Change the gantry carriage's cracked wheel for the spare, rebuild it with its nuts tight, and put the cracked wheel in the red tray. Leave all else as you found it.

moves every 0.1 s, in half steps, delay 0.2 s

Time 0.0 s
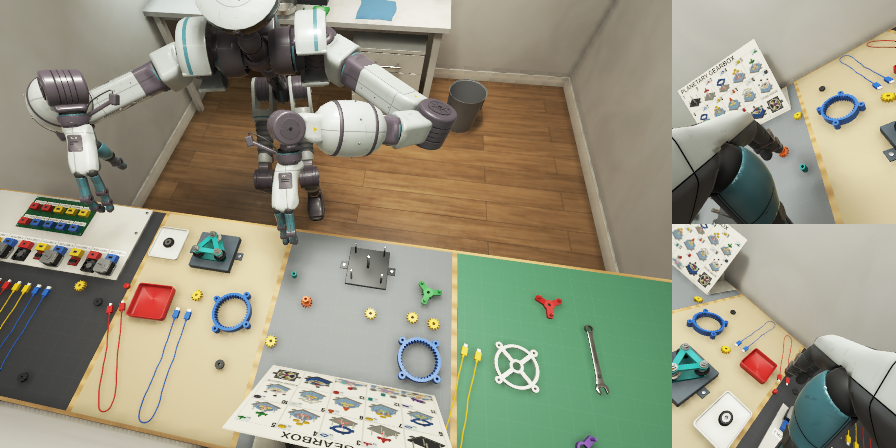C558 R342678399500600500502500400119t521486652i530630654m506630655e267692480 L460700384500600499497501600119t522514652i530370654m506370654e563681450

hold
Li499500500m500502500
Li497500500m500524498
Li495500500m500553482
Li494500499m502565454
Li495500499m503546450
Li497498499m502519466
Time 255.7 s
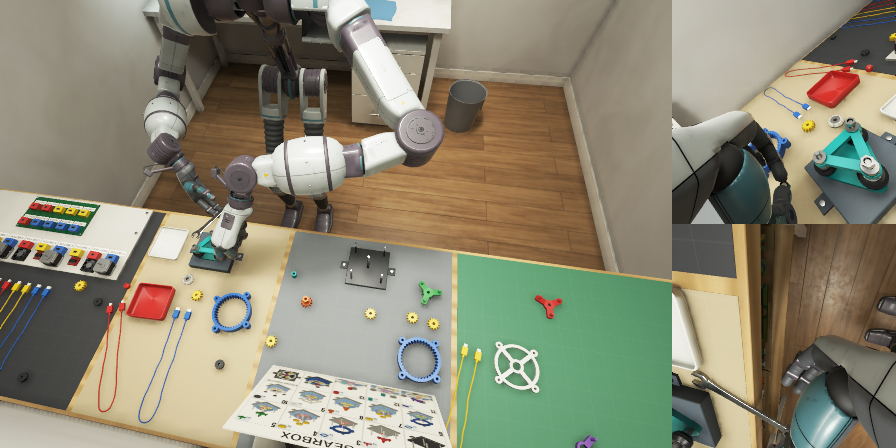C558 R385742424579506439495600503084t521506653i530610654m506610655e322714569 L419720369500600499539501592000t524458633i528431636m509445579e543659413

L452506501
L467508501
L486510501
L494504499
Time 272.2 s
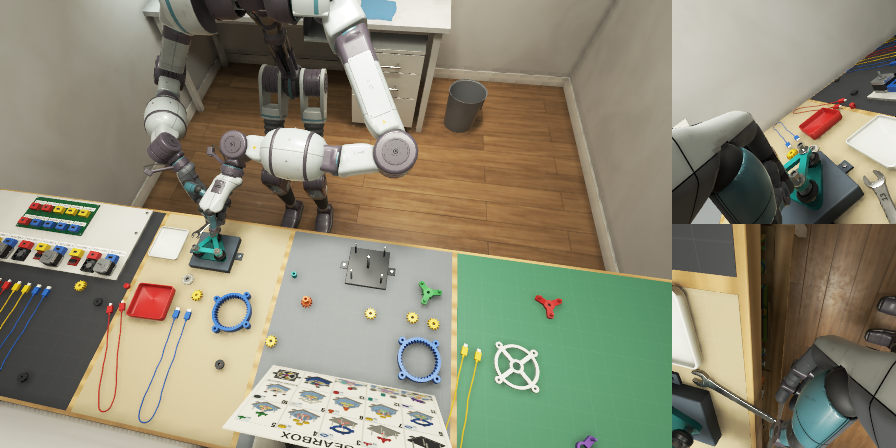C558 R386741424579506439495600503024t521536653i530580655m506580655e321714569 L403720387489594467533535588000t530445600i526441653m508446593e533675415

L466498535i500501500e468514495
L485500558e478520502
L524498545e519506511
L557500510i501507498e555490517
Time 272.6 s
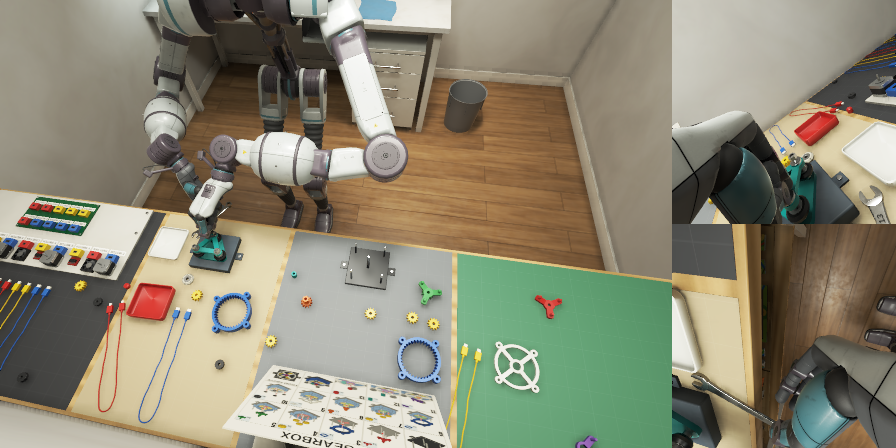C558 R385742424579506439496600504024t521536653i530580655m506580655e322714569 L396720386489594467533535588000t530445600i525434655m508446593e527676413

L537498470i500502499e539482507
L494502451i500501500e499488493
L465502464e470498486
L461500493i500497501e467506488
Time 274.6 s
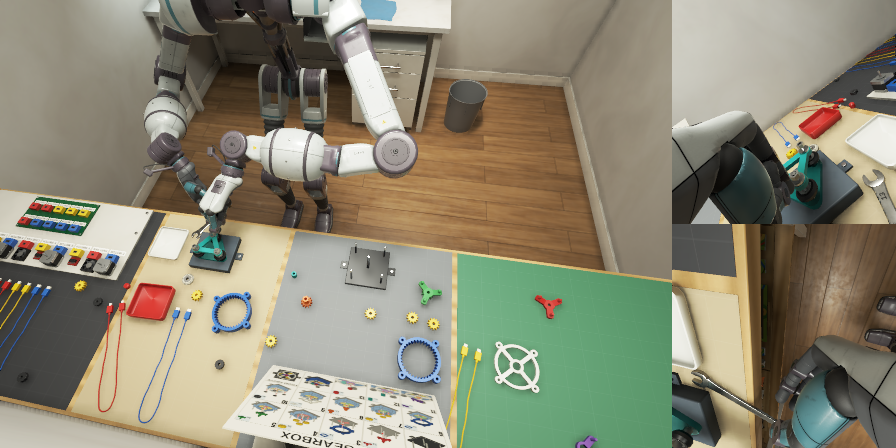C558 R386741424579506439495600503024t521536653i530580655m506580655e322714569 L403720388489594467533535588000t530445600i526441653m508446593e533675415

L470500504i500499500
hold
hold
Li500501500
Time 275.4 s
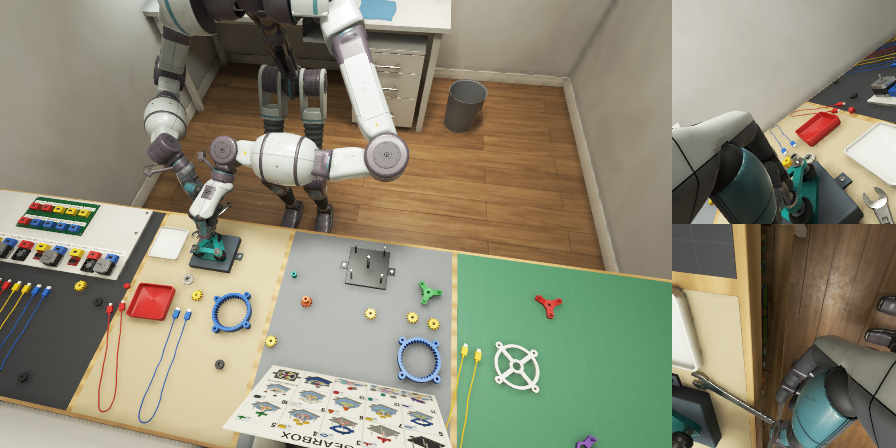C558 R385742424579506439495600503024t521536653i530580655m506580655e322714569 L397720384489594467533535588000t530445600i525437655m508446593e527675413

L557500510i501507498e555486514
L539500471i500504499e538480505
L495502453i500501500e497488493
L467502465e470498486
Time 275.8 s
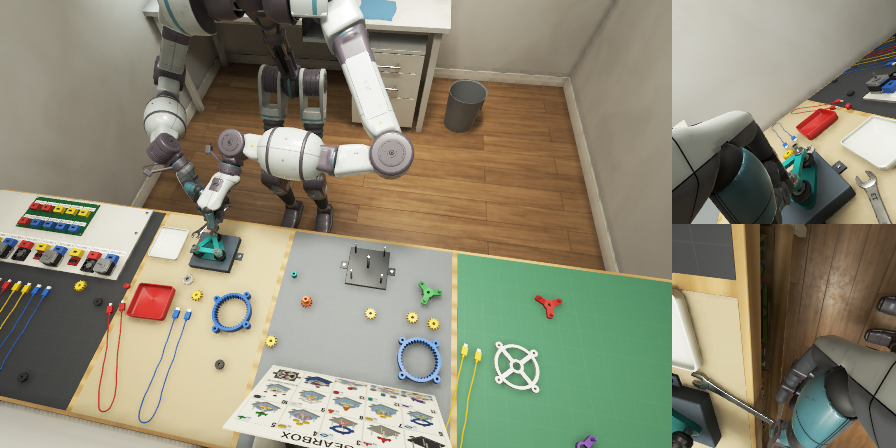C558 R385742424579506439496600503024t521536653i530580655m506580655e321714569 L401720390489594467533535588000t530445600i526440654m508446593e531676415

L462500495i499496501e466506489
L465500533e465516495
L480500558i500502500e476520502
L522502546i501506498e517508512
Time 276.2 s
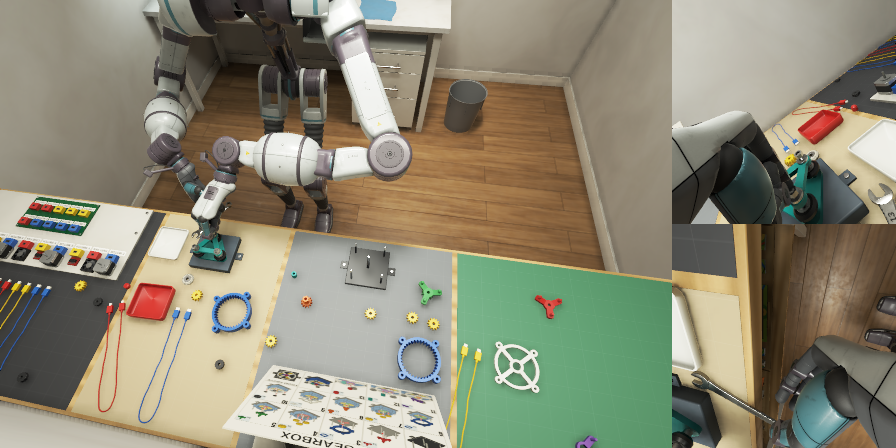C558 R385742424579506439495600504024t521536653i530580655m506580655e322714569 L398720383489594467532535588000t530445600i525437655m508446593e529675413

L557502510i501506498e555490517
L539500471i500501500e539482507
L495502453i500501500e498488494
L465500466i500500501e471498487
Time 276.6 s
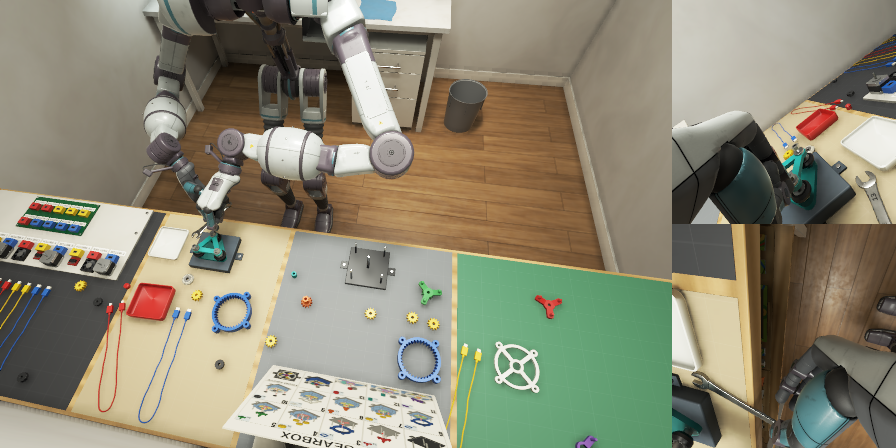C558 R385742424579505439496600503024t521536653i530580655m506580655e321714569 L401720390489594467533535588000t530445600i526441653m508446593e531676415

L462498495i500497501e468504490
L476492535e478510495
L497484559e490510500
L506488552
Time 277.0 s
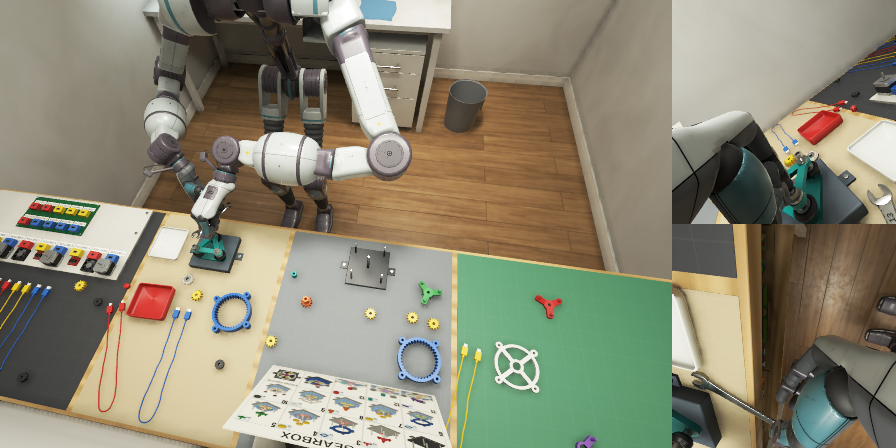C558 R385742424579506439495600504024t521536653i530580655m506580655e322714569 L398720384489594467532535588000t530445600i525436655m508446593e529675413

Li500504499
L501500502i500501500
hold
hold
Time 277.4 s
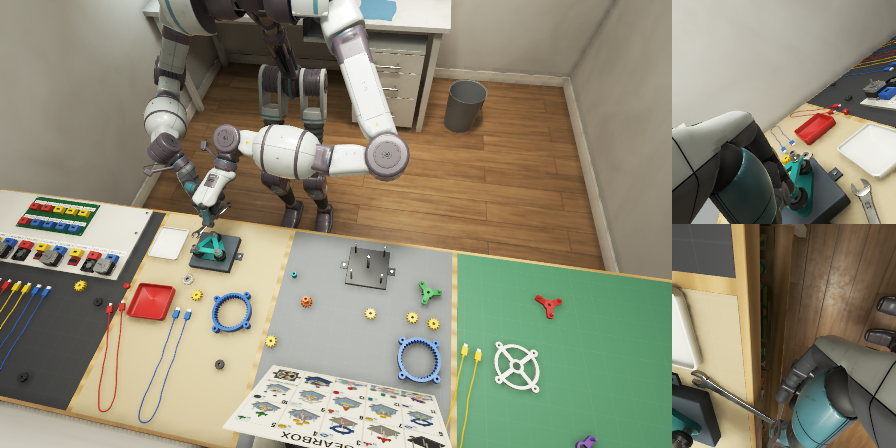C558 R386742424579506439495600503024t521536653i530580655m506580655e322714569 L398717391489594467533535588000t530445600i526440654m508446593e527676414

hold
L498490494
L493482485
L486486467
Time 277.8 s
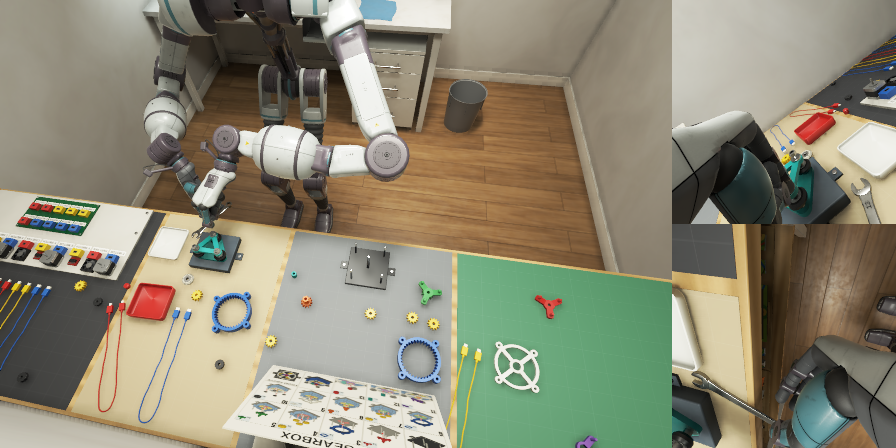C558 R385742424579506439495600503024t521536653i530580655m506580655e322714569 L398718391489594467533535588000t530445600i526440654m508446593e527676414

L483496454e488486489
L481504448e488488489
L482506453e488492492
L488518469e492502499
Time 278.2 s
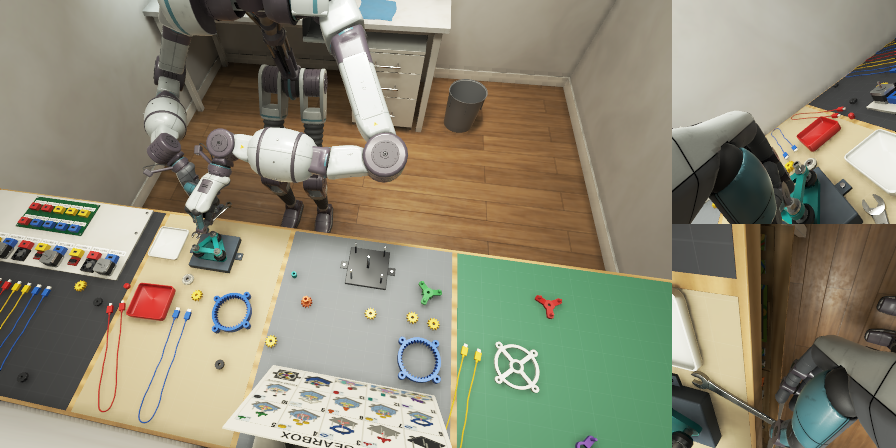C558 R385742424579506439495600503024t521536653i530580655m506580655e322714569 L395715384489594467533535588000t530445600i526440654m508446593e526674412

L493526482e497508503
L499524493
hold
hold
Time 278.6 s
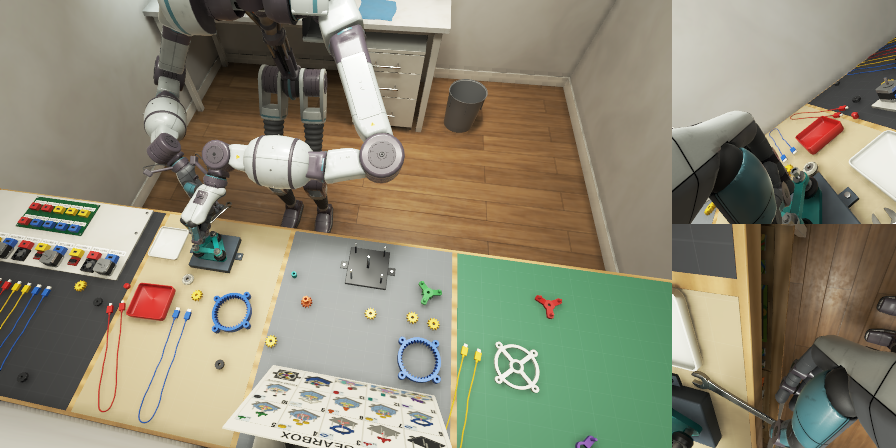C558 R385742424579506439495600503024t521536653i530580655m506580655e322714569 L393719378490594467533534588000t530445600i526440654m508446593e524674411

hold
hold
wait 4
L486500473
L474500452
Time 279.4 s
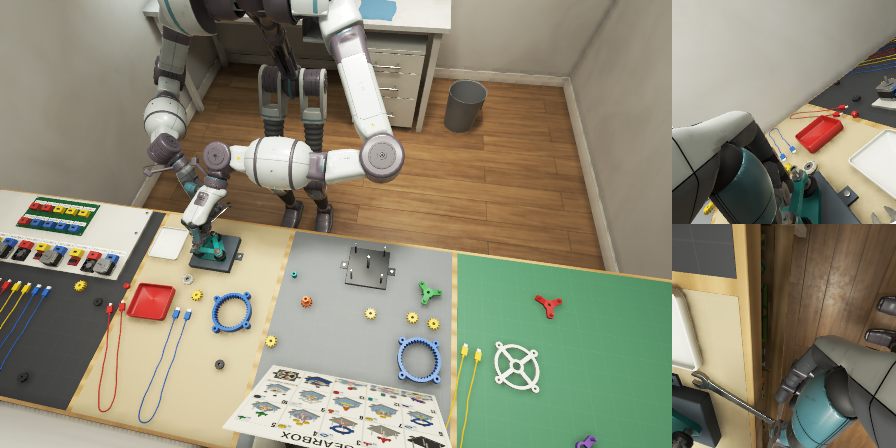C558 R385742424579506439495600503024t521536653i530580655m506580655e322714569 L393720378489594467533535588000t530445600i526440654m508446593e524674411

L466500461e469494487
L462500492i499496501e466498489
L467502532e469510497
L481502559i500501500e481518505
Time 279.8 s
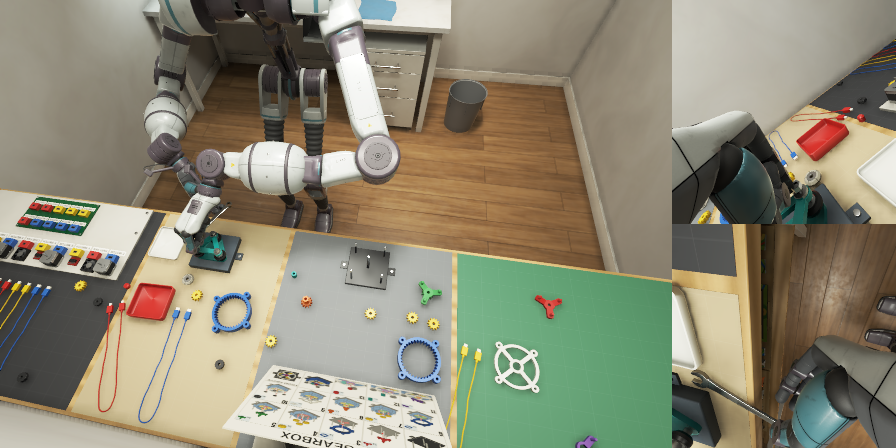C558 R386742424579506439495600503024t521536653i530580655m506580655e322714569 L390720371490594467532535588000t530446600i526440654m508446593e520674410

L521502548i501505499e519510511
L557500513e554494513
L540500470i500502499e538486503
L497502451i500501500e497488493
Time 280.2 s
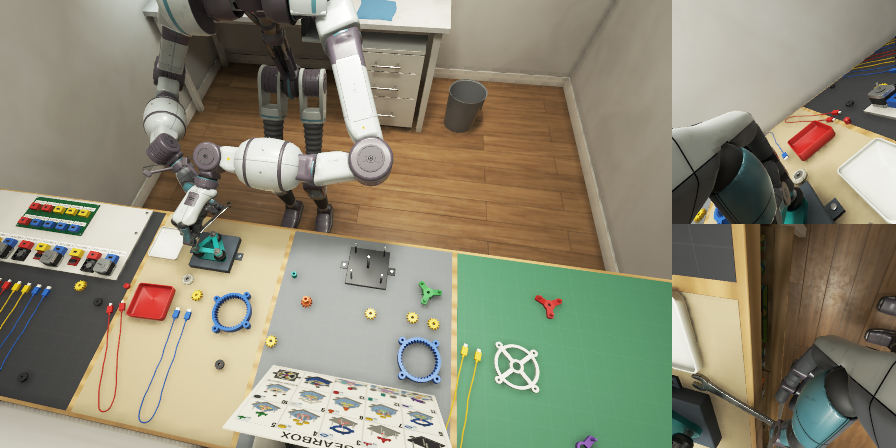C558 R385742424579505439496600503024t521536653i530580655m506580655e322714569 L388720378489594467533535588000t530445600i526439654m508446593e517676410

L465504464e470496488
L461500493
L469500535i500502500
L485498558i500502499
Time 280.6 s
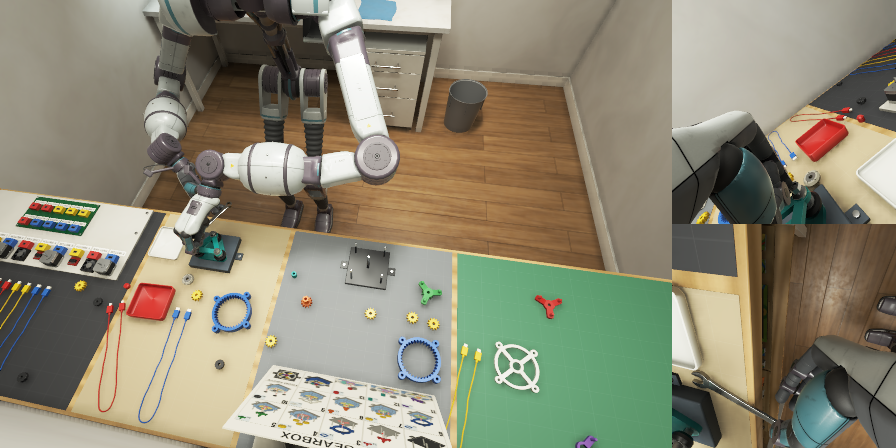C558 R385742424579506439495600503024t521536653i530580655m506580655e322714569 L388720371489594467533535588000t530445600i526439654m508446593e520673410

L524500545e520506509
L559502509i501506498e554488510
L539500469i500501500e538482503
L495502453i500499500e497490493
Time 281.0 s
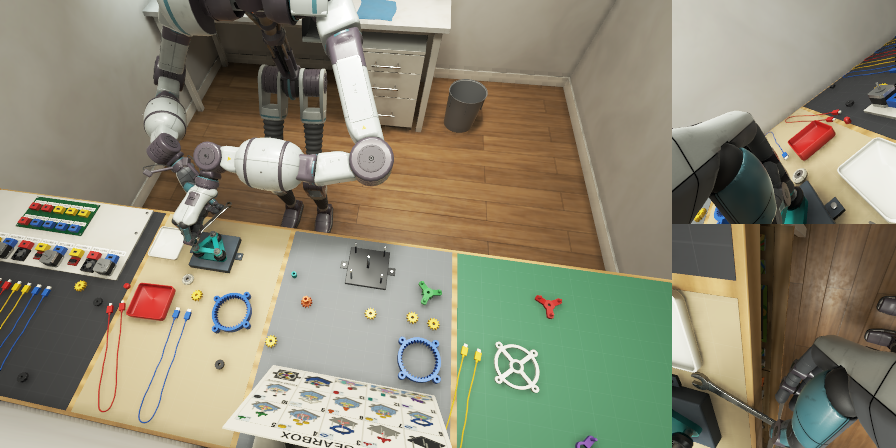C558 R385742424579506439496600503024t521536653i530580655m506580655e322714569 L388720378489594467533535588000t530446600i526440654m508446593e517676410

L467500465i500499500e470496488
L462500495i500501500
L468498534i500501500
L484500557i501506498
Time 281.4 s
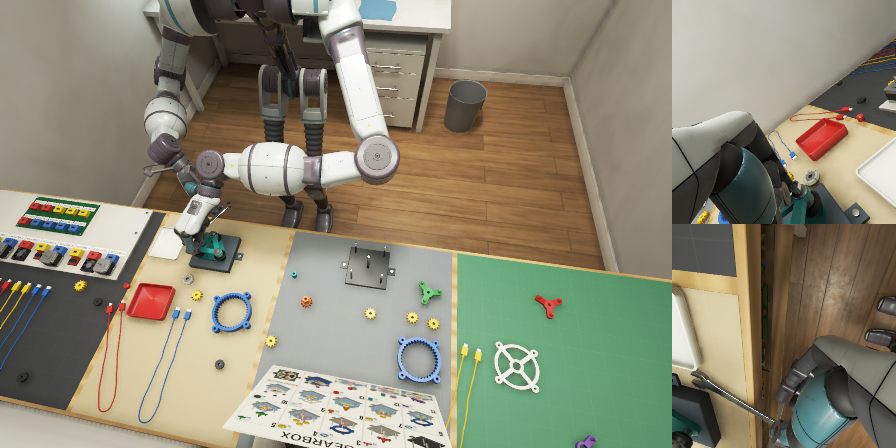C558 R386742424579506439495600504024t521536653i530580655m506580655e322714569 L390720371489594467533535588000t530445600i526440654m508446593e520673410

L522500544i501504499e520506509
L557502510i501505498e554488510
L539500471i500503499e538482503
L496502454i500502500e497490493
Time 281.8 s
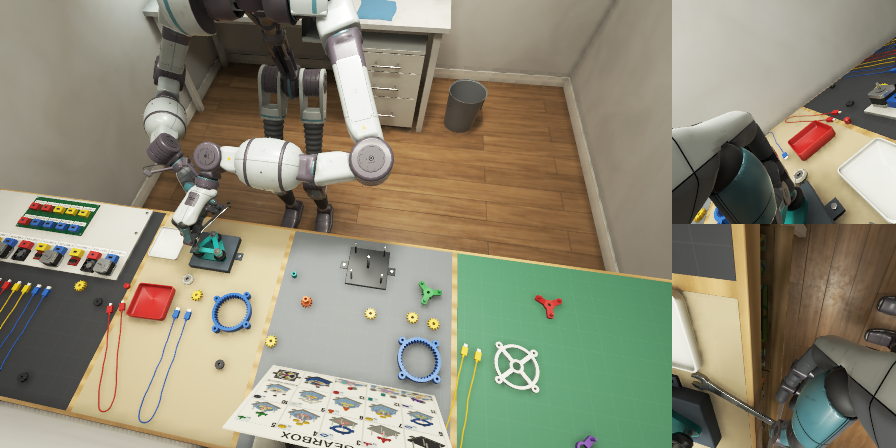C558 R385742424579506439496600503024t521536653i530580655m506580655e322714569 L388720378489594467533535588000t530445600i526439654m508446593e517676410

L467500465e470496488
L461500493i500498501
L468500534
L484500557i500503499
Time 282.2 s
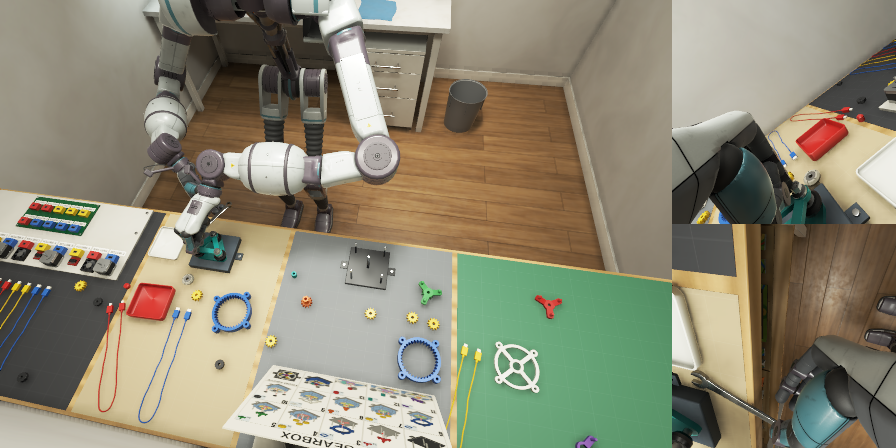C558 R386742424579506439495600503024t521536653i530580655m506580655e322714569 L389720371489594467532535588000t530445600i526439654m508446593e520673410

L522500544i500505499e520506509
L556500509i501510497e553488508
L540500470i501504499e538484503
L496504454i500501500e497490493
